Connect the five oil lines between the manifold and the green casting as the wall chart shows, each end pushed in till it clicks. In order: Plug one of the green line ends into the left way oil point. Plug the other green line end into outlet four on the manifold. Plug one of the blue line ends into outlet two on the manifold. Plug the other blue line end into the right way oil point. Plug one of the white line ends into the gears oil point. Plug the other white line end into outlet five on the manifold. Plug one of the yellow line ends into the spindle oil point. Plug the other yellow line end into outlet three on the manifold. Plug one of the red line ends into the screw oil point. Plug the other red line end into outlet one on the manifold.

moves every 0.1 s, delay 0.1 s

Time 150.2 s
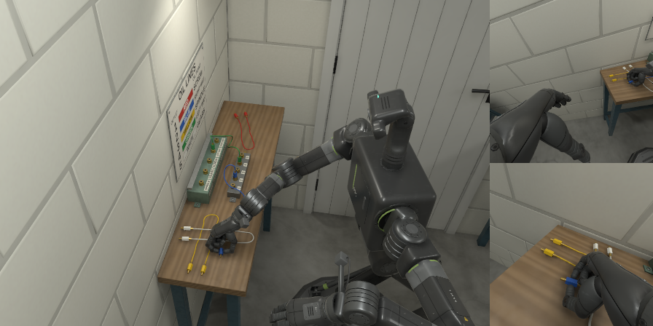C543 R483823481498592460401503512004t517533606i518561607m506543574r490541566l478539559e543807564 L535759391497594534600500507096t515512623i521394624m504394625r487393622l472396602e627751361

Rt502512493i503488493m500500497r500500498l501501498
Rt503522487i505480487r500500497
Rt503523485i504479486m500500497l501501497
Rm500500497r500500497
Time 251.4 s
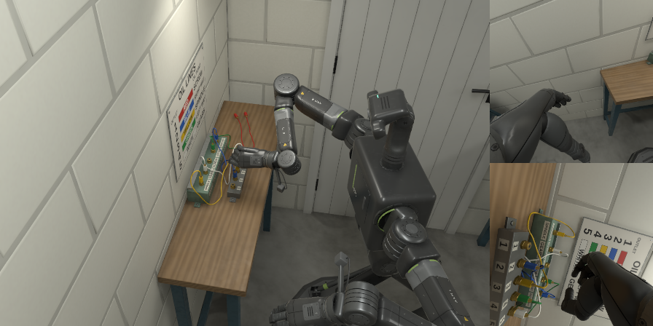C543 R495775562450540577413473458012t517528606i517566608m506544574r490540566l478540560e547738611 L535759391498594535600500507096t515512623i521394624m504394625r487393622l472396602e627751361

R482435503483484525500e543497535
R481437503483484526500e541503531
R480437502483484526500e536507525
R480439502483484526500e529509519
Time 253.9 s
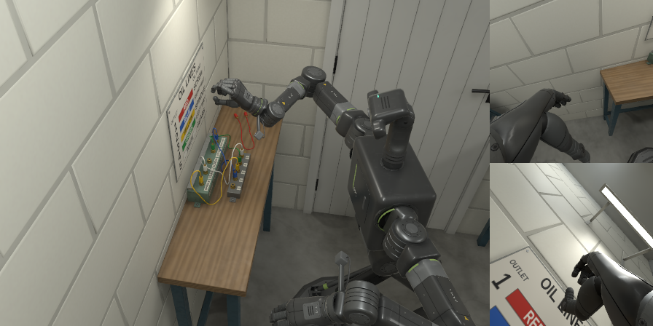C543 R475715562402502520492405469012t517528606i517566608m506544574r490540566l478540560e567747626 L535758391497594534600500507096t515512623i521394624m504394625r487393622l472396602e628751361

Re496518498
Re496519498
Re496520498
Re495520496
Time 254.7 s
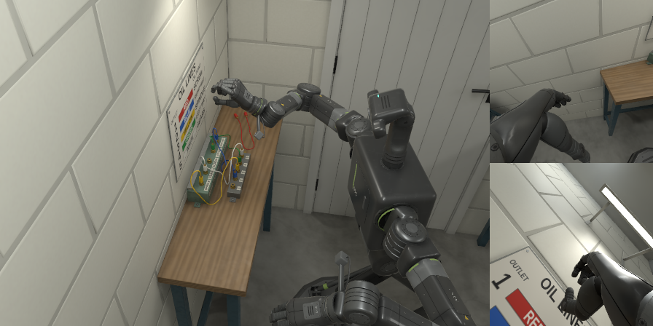C543 R475715562402502520492405469012t517528606i517566608m506544574r490540566l478540560e563765624 L535759391498594534600500507096t515512623i521394624m504394625r487393622l472396602e628751361

Re493528489
Re493530487
Re492531484
Re491532482
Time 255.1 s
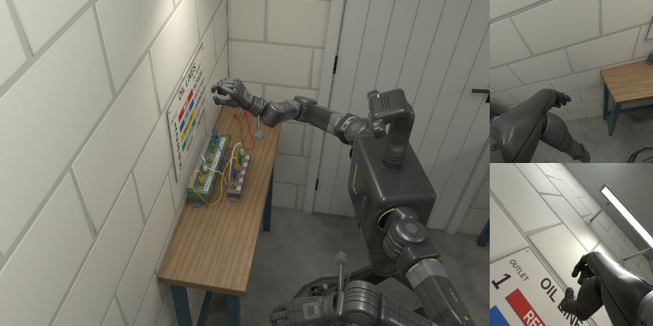C543 R475715562402502520492405469012t517528606i517566608m506544574r490540566l478540560e560777618 L535758391497594534600500507096t515512623i521394624m504394625r487393622l472396602e628751361

Re491532479
Re491532476
Re490532473
Re490530471
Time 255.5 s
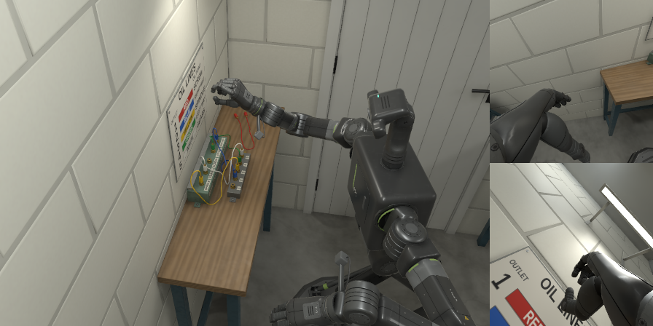C543 R475715562402502520492405469012t517528606i517566608m506544574r490540566l478540560e556790609 L535759391498594534600500507096t515512623i521394624m504394625r487393622l472396602e628751361

Re493520478
hold
hold
hold
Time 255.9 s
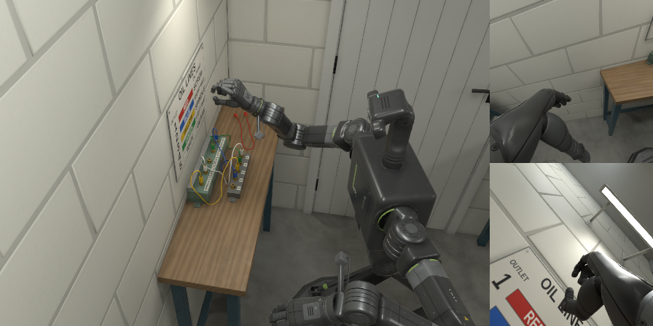C543 R475715562402502520492405469012t517528606i517566608m506544574r490540566l478540560e555795603 L535758391497594534600500507096t515512623i521394624m504394625r487393622l472396602e628751361

Re498506493
Re495515480
Re492520471
Re492520467
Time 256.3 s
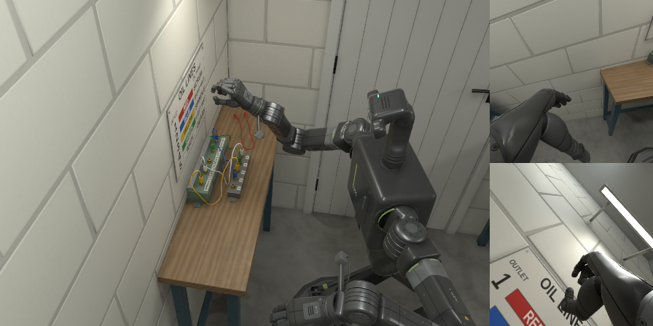C543 R475715562402502520492405469012t517528606i517566608m506544574r490540566l478540560e553800596 L535758391497594534600500507096t515512623i521394624m504394625r487393622l472396602e628751361

Re492519465
Re492516464
Re492514463
Re494510468
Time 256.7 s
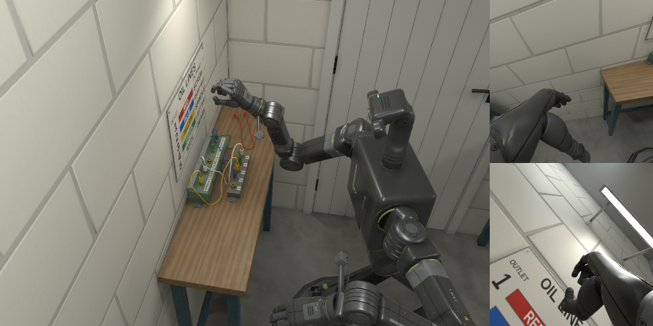C543 R475715562402502520492405469012t517528606i517566608m506544574r490540566l478540560e549807581 L535759391498594534600500507096t515512623i521394624m504394625r487393622l472396602e628751361

hold
hold
hold
hold
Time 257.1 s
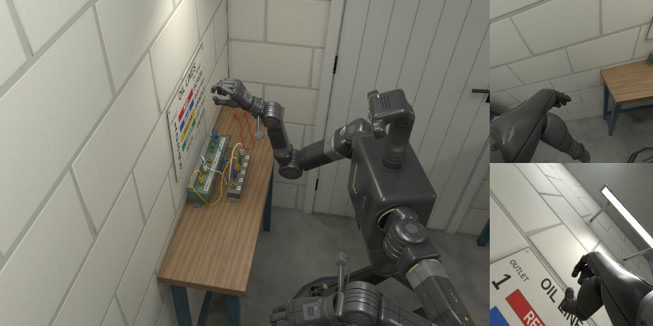C543 R475715562402502520492405469012t517528606i517566608m506544574r490540566l478540560e549808577 L535759391497594534600500507096t515512623i521394624m504394625r487393622l472396602e628751361

B500494495
B501485485
B502473474
B502463464
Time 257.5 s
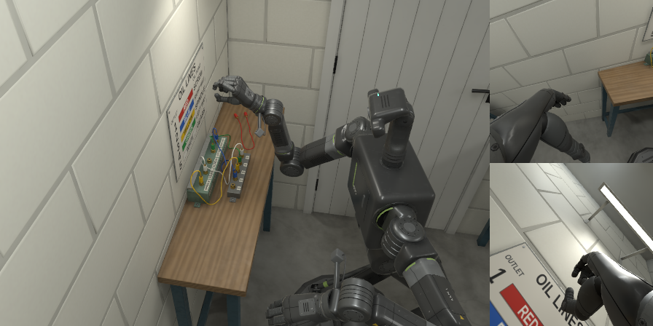C543 R477714572403501524491405469012t517528606i517566608m506544574r490540566l478540560e551808586 L530759399499594535600500503096t515512623i521394624m504394625r487393622l472396602e621751367

B502454456
B502446448
B502440443
B502435438
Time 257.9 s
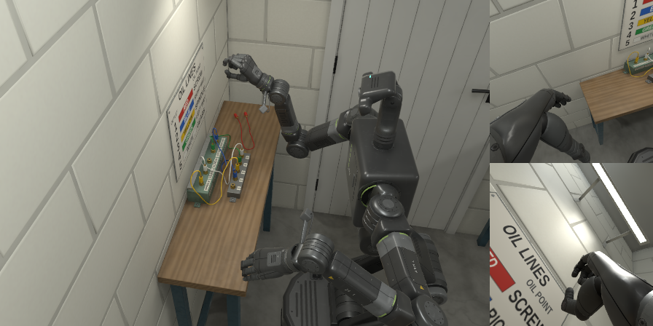C543 R490715622409502540486405471012t517528606i517566608m506544574r490540566l478540560e564808617 L512759442505594534599500486096t515512623i521394624m504394625r487393622l472396602e599751390

B501434436
B501433435
B501435437
B502438440
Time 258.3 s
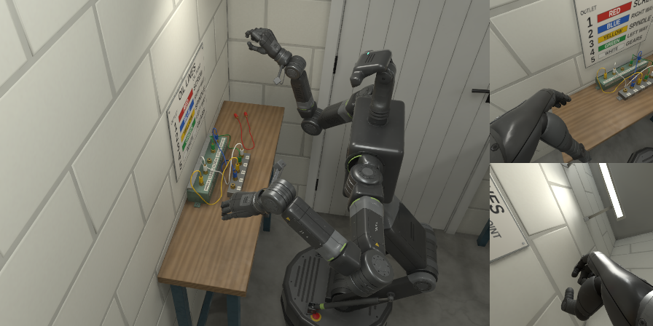C543 R511715667417502555481405474012t517528606i517566608m506544574r490540566l478540560e585808653 L502759486511594533595500469096t515512623i521394624m504394625r487393622l472396602e577751423

B502445447
B502452453
B501459461
B501469470
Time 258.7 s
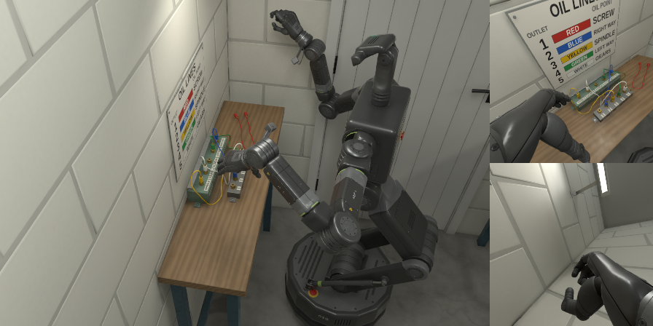C543 R537715705426502567477405478012t517528606i517566608m506544574r490540566l478540560e606808677 L500758527516594530589500455096t515512623i521394624m504394625r487393622l472396602e565751451

B501480480
B501491491
hold
hold
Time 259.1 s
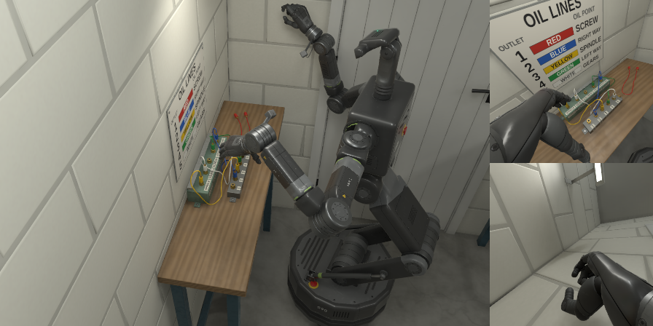C543 R542715710428502569477405478012t517528606i517566608m506544574r490540566l478540560e612808683 L500758534516594530588500453096t515512623i521394624m504394625r487393622l472396602e563751458

hold
hold
hold
hold
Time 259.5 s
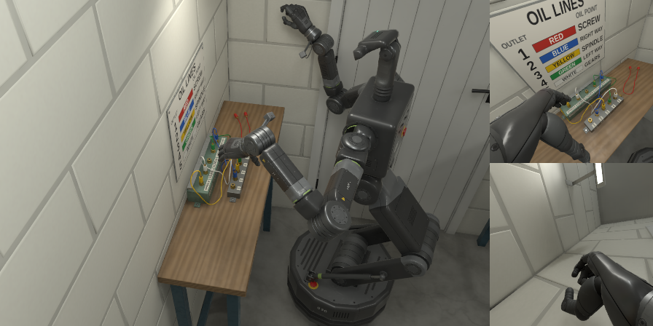C543 R541715709428502569477405478012t517528606i517566608m506544574r490540566l478540560e612808682 L500759533516594530588500453096t515512623i521394624m504394625r487393622l472396602e562751458

hold
hold
hold
hold
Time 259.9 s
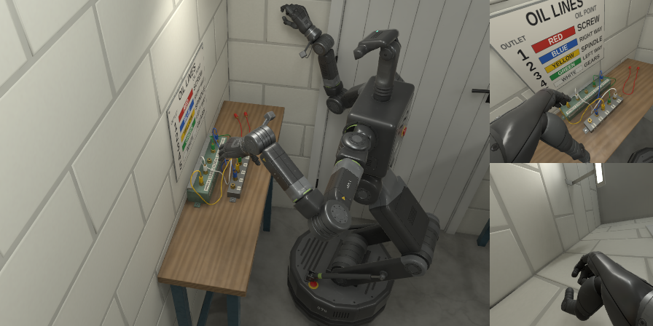C543 R541715709428502569477405478012t517528606i517566608m506544574r490540566l478540560e612808682 L500759533516594530588500453096t515512623i521394624m504394625r487393622l472396602e562751458

hold
Li499500500m500513500r500505501
Li497500500m500539491r500528499l501515506
Li495500500m501556468r501560478l505546502
Li495500500m502545454r502558452l507563477
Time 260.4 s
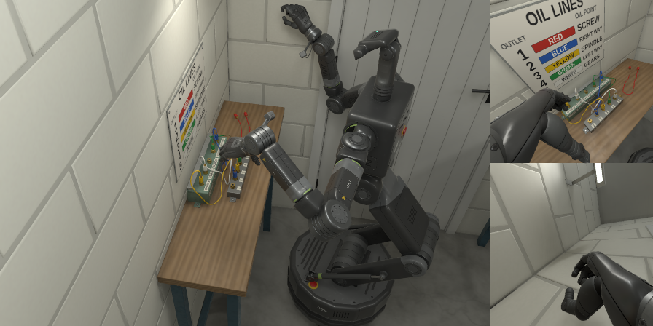C543 R541715709428502569477405478012t517528606i517566608m506544574r490540566l478540560e612808682 L500759533516594530588500453077t515512623i517395624m505445604r486442610l474430608e562751458

Lm502522461r504532448l506546454
Lm501505480r502507468l503517460
Lr500500489l501501482
Lm500500498l500498495
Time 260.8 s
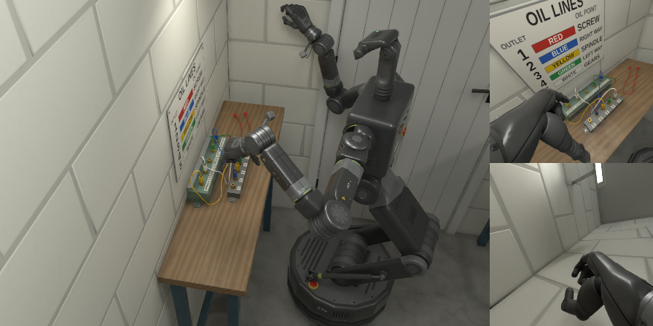C543 R541715709428502569477405478012t517528606i517566608m506544574r490540566l478540560e612808682 L500759533516594530588500453072t515512623i515395624m506456575r490460567l478462564e562751458

Lr500500499l500499497
Ll500499497
hold
L501499502t500498501i500506502l501500499
L501503513500498500500t500493502i500513502
L501507527500496500500t500488501i500516498
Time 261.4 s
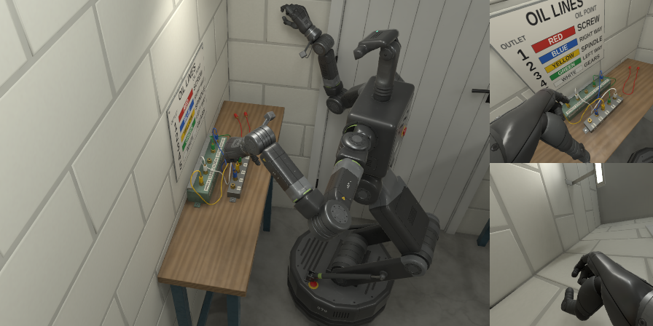C543 R541715709428502569477405478012t517528606i517566608m506544574r490540566l478540560e612808682 L500759535516594531589500454066t515510624i515401626m506456574r490460566l479461560e562750458

L502512544500494500500t500487501i500512496
L503516556500492500500i500509489
L503519561501491499500i501511485
L503519562501491499500t500499497i501510487
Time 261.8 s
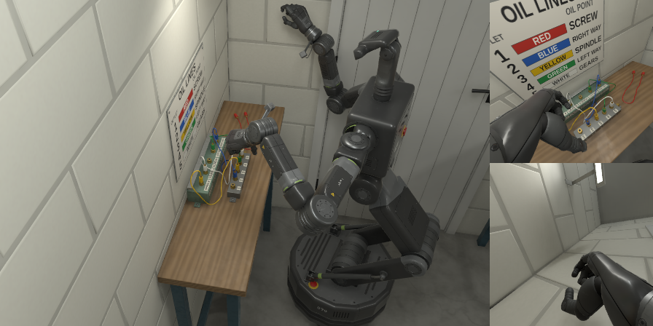C543 R541715709428502570477405478012t517528606i517566608m506544574r490540566l478540560e612808682 L501766556513594532593499463044t515497625i515419614m506456574r490460566l479461560e549750465

L503519563501491500500t500495492i501510493
L503518563501490500500t500490485i501509499e450502545
L504518563501490500500t501489484i501505500e452501552
L504518562501490500500t501490489i501505500e456502558
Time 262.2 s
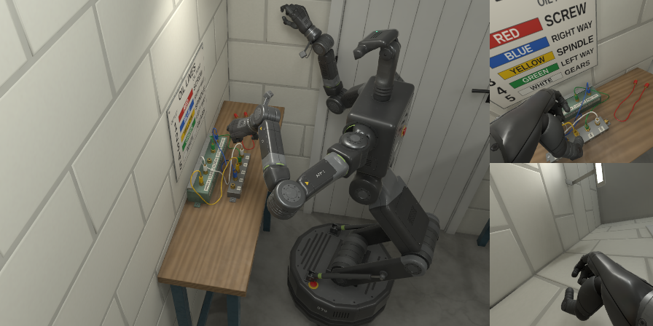C543 R541715709428502570477405478012t517528606i517566608m506544574r490540566l478540560e612808682 L502774582509593535597499476028t516486611i517431608m506456574r490460566l479461560e528750483

L504519562501490499500t501490495i500504500e460505564
L503518561501491499500t501490499i500503500e467507566
L503518562501491500500t500498499i500502499e474506570
L504519562501490500500t500494498i501509496m500500498r500500498l500500498e481506572
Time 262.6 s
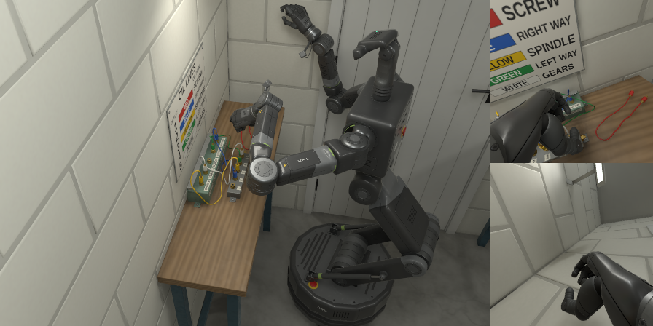C543 R541715709428502570477405478012t517528606i517566608m506544574r490540566l478540560e612808683 L503782609506593537599498489016t517476607i517434608m506456574r490460566l479461560e514753511

L505519562501490500500t500499500i500501500m500500501r500500499l500501500e488507572
L505519561501491500500t501497500i500498501m500500501r500500501e494509569
L504518561501491500500m500500501r500500501l500500501e501508569
L504518561501491500500t500498500e507509569
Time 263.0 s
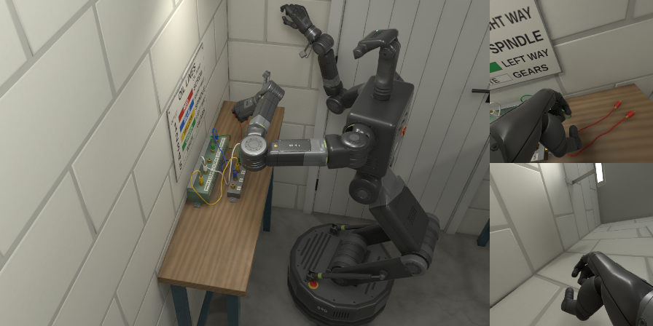C543 R541715710428502570477405478012t517528606i517566608m506544574r490540566l478540560e612808682 L504791635501593538600497503012t517473606i518435607m506457574r490460566l479461560e511756541

L504518561501491500500e513508568
L503520559501491500500e519509564
L503524553501492500500e522511556
L503529542501493500500e522514545
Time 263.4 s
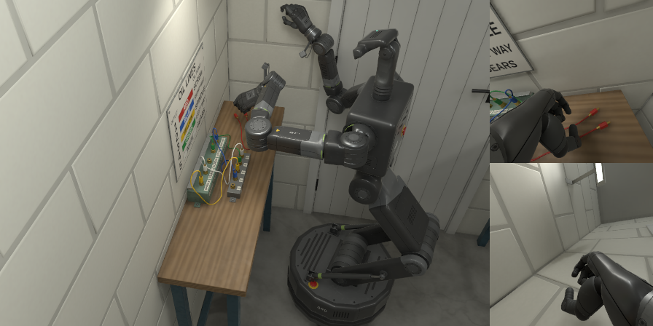C543 R541715710428502570477405478012t517528606i517566608m506544574r490540566l478540560e612808682 L505802663496592538598497517011t517471606i518434608m506457574r490460566l479461560e518760568

L501532525e516516528
L500529511501498500500
L499519501
L500507498
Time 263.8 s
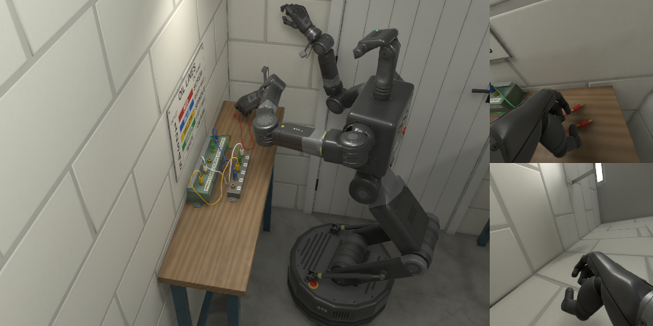C543 R541715710428502569477405478012t517528606i517566608m506544574r490540566l478540560e612808682 L505812668495592538598497520011t517471606i518434608m506457574r490460566l479461560e523766576

L499500498
L500499499
hold
hold
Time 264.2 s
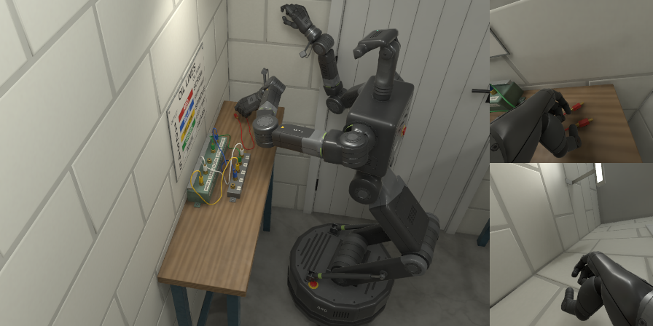C543 R541715710428502569477405478012t517528606i517566608m506544574r490540566l478540560e612808682 L505812668495592539598497520011t517471606i518434608m506457574r490460566l479461560e523766576

hold
hold
L500498498
L500498497
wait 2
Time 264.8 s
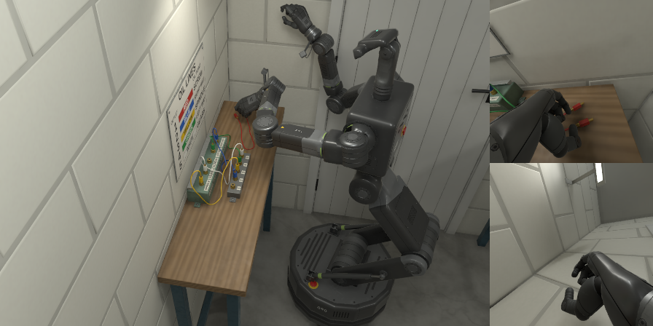C543 R541715710428502569477405478012t517528606i517566608m506544574r490540566l478540560e612808682 L505812668495592539598497520011t517471606i518434608m506457574r490460566l479461560e523766575

hold
L501508507
L501518514
L501522513500501500500
L501520508
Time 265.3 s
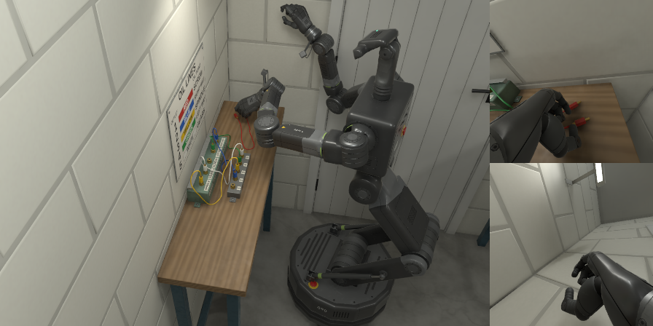C543 R541715710428502569477405478012t517528606i517566608m506544574r490540566l478540560e612808682 L505817672495592539598497520011t517471606i518434608m506457574r490460566l479461560e526769579

L500516502
L501513499
L501506499
L501502499
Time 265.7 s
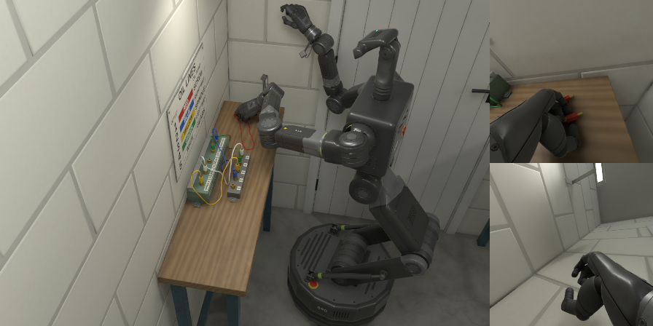C543 R541715710428502569477405478012t517528606i517566608m506544574r490540566l478540560e612808682 L505824673495592539598497519011t517471606i518435607m506457574r490460566l479461560e528772580

L501502499
L501502499500500499500i499499501
Lt500498500i499501501
Lt500495500i500504501
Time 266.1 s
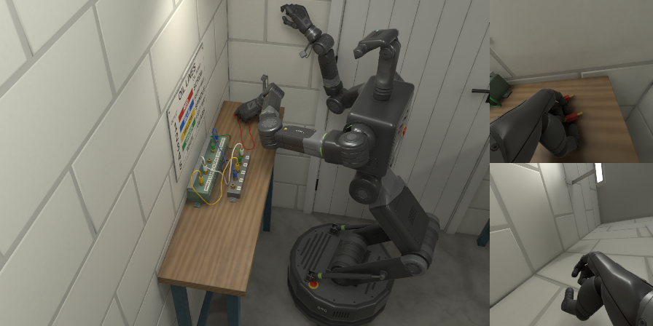C543 R541715710428502569477405478012t517528606i517566608m506544574r490540566l478540560e612808682 L505824673495592539598497519011t517471606i518435607m506457574r490460566l479461560e528772580

hold
Li500504501
Li500504501
Lt500499500i500504501
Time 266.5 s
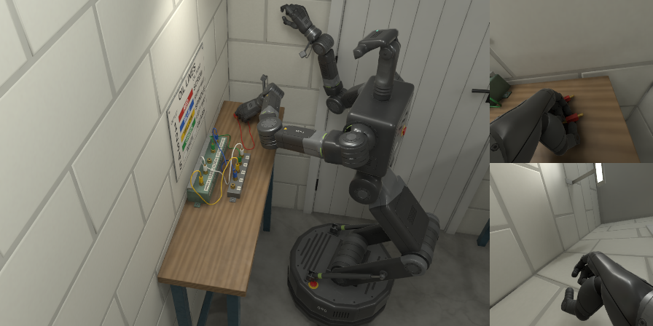C543 R541715710428502569477405478012t517528606i517566608m506544574r490540566l478540560e612808682 L505824673495592539598497520004t517467606i518439607m506457574r490460566l479461560e528772580

Lt500502500i500500501
Lt501493496i501507496m500500498r500499498l500500498
Lt502483490i503515490m500500497r500500497
Lt503477486i504520487m500500497r500500497l501500497
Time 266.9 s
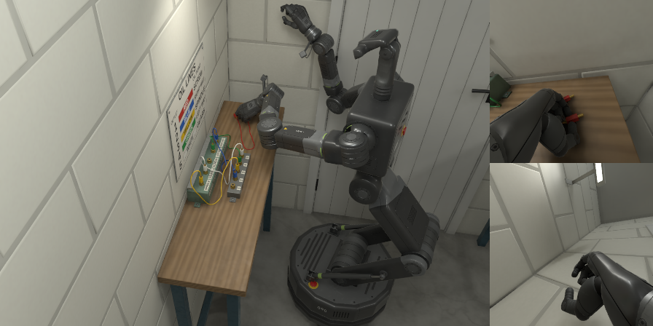C543 R541715710428502569477405478012t517528606i517566608m506544574r490540566l478540560e612808682 L505824673496592539598497519001t517465605i519441605m506457572r490460564l479461559e528772580

L501501499i503518489m500500497r500500497
L501503498t503478487i502520489m500500497r500500497l501499497e500499501
L500504498i503520488m500500497r500500497
L500497498m500500497r500500497l500500498
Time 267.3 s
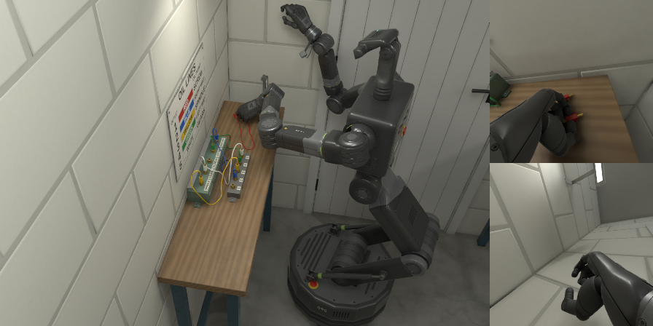C543 R542715710428502569477405478012t517528606i517566608m506544574r490540566l478540560e612808682 L505824673495592539598497519000t517464605i519442606m506457569r490460561l479460555e528772580

L500488498m500500497r500500497l500500498
L500478498
L501474498t503482489i503517489m500500497r500499498l500499498
L501482498t503487492i502514492m500500497r500499497l500499498
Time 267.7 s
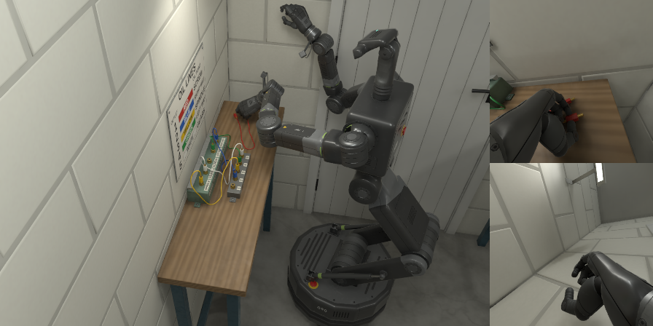C543 R541715710428502569477405478012t517528606i517566608m506544574r490540566l478540560e612808682 L505816673496592539598496519000t517464605i519442607m506457565r491459558l479459553e526769580

Lt502491495i501510495l500499498
Lt502492496i500509496m500499498r499499499l500499498
Lt502491495r499498500
hold
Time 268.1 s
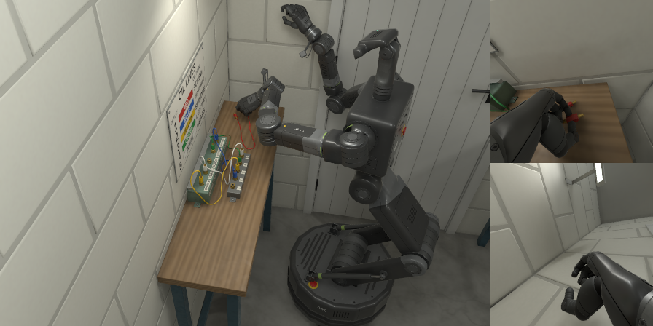C543 R541715710428502569477405478012t517528606i517566608m506544574r490540566l478540560e612808682 L505816673496592539598496519001t517465606i518442607m506456562r490458556l478458551e526768580

hold
L504486495499502502500
L507471489496505505500t502491496i502507497m500499500e492481494
L509459479492510509500t502492496i501507497e487471486
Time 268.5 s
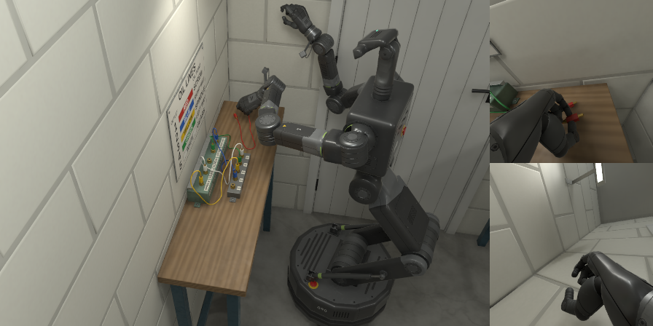C543 R541715710428502569477405478012t517528606i517566608m506544574r490540566l478540560e612808683 L507808670493593535599502514002t518465606i519442607m506455562r490457556l478458550e524764579

L511455469489515513500t502491495e484468479
L510458460486519517500t502489494i502510495m500500501e482468471
L508466454484521520500t502487493i502511494e483468467
L506472452483522520500t502485492i502513493l500500501e485469463
